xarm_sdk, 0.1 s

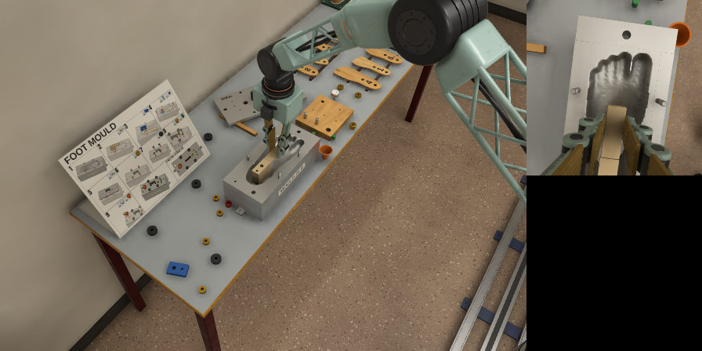R 945 -208 140, 0 0 -100, -100 0 0, 26. Base. Camera 427 577 1187, 36 -50 -79, -81 -59 1
arm.set_servo_cartesian([945.1, -207.6, 140.0, 179.7, -0.2, -90.2])
arm.set_gripper_position(126)
base.move(0.0, 0.0, 0.0)

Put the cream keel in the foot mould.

arm.set_servo_cartesian([944.3, -208.2, 116.0, 180.1, 0.1, -90.2])
arm.set_gripper_position(81)
